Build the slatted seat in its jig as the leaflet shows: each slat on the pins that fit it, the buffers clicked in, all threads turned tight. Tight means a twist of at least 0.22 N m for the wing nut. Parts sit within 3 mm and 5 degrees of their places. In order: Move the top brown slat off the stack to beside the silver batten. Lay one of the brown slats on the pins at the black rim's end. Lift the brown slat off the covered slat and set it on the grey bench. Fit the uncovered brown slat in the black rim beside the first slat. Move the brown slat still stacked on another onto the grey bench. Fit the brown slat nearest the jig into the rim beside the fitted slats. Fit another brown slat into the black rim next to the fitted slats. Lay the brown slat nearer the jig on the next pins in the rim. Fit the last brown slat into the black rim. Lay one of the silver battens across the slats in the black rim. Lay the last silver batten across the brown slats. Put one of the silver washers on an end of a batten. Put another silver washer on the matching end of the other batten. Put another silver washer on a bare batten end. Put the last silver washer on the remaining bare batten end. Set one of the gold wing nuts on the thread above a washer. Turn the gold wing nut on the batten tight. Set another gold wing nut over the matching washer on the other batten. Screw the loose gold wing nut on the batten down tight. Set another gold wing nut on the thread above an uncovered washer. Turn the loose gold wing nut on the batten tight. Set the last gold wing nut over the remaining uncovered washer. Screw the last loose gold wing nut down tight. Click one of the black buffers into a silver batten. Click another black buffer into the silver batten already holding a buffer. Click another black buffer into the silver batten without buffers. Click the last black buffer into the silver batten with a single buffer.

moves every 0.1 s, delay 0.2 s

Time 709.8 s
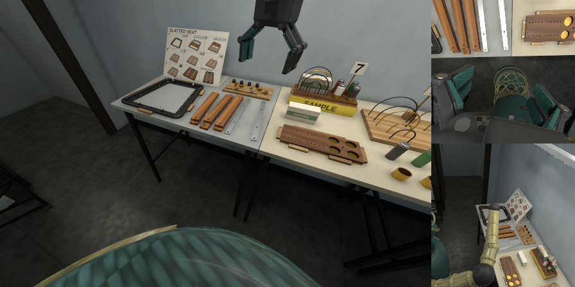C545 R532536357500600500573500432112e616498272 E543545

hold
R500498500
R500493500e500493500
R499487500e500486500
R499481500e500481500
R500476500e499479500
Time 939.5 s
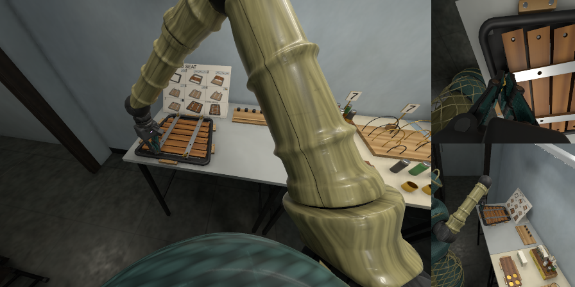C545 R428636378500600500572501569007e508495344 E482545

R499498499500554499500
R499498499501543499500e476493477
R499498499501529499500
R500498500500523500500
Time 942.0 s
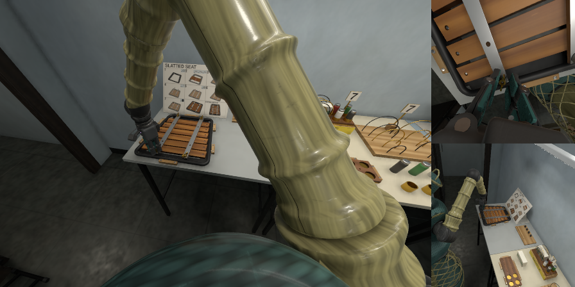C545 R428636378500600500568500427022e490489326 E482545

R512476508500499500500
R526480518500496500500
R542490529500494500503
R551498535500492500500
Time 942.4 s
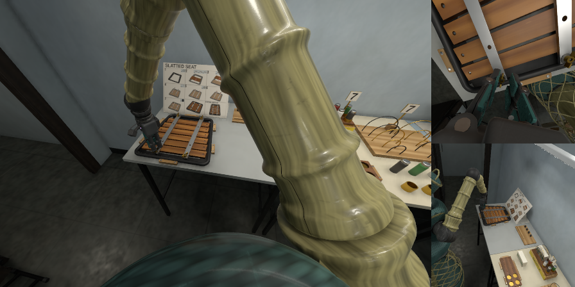C545 R430630380500600500568500427022e494485325 E482545

R554500537500491500504
R553500536500491500500
R553499536500492499500e543504523
R553500537500492499500
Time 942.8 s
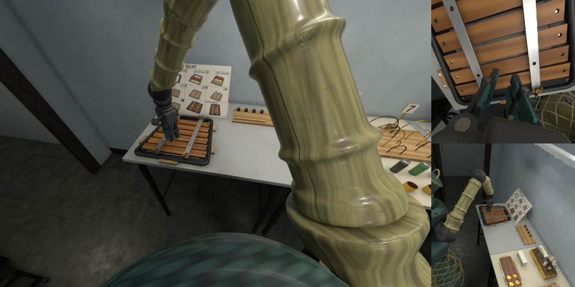C545 R451627394500600500576500435026e510484333 E482545

R553500537500491500503
R553500536500491500500
R553499536501491499500e542509517
R553500536501492499500e542511516
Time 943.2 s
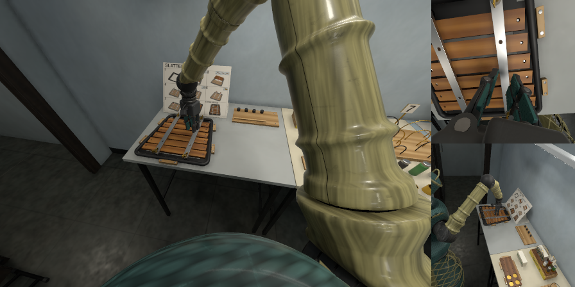C545 R474627410500600500584500446029e530486343 E482545

R553501536500492500500e541513515
R552500537500491500500e540515514
R552499538501491499503e538517513
R549500540501491499500
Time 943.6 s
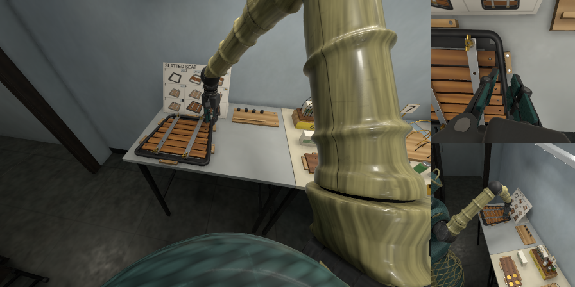C545 R498627426500600500590500457029e549491350 E482545

R546500544500492500504
R542500548500492500500
R538501551501491499500
R532504549501492499500e513535520
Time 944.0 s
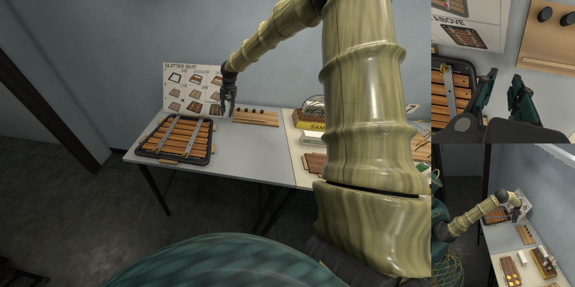C545 R519627444500600500595500470033e565500356 E482545

R526508545501495500500
R520512536501497500500
R513512525
R506507513
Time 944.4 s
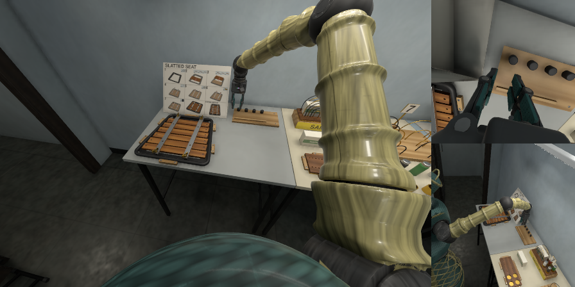C545 R535629465500600499598500481033e571515365 E482545

R501502504
hold
hold
hold
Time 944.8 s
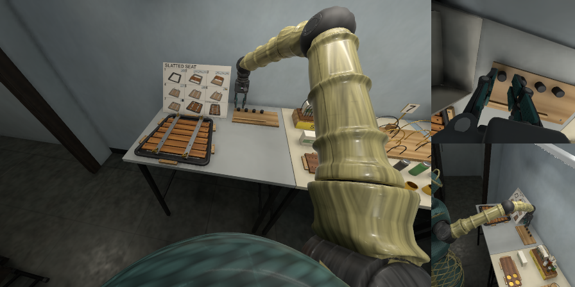C545 R539632472500600500598500482033e571523369 E482545

hold
R498499499
hold
hold
R499499500
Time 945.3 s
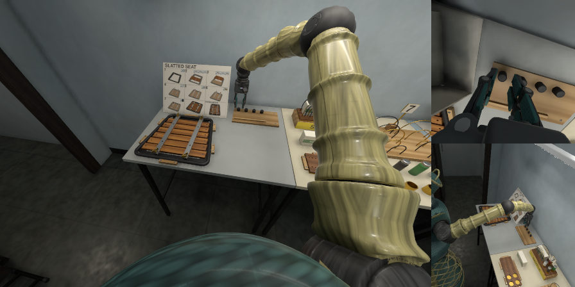C545 R538632472500600500598500482033e570522368 E482545

hold
hold
R500507500
R500517500
R499520500
